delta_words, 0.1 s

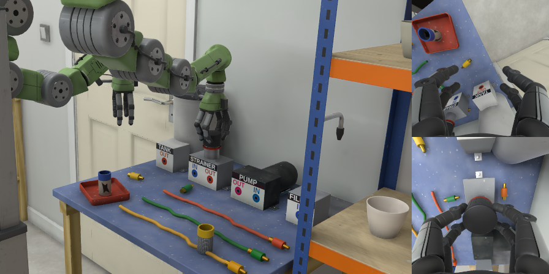R 44 507 1607, 0 100 0, 71 0 70, 42, tips 19 -30 146, 18 29 146, -18 28 146, -18 -29 146. L -254 467 1658, 0 100 0, -29 0 96, 80, tips 19 48 147, 18 -48 147, -18 -48 146, -18 48 146. Base. Camera 667, 1 30 95, 100 -4 0

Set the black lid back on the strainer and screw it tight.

R left 1 ccw 1 close 14t500505499i500492498m500492498r500508498 L right 0 open 1t500500500i500500500m500500501r500501501 B500500500
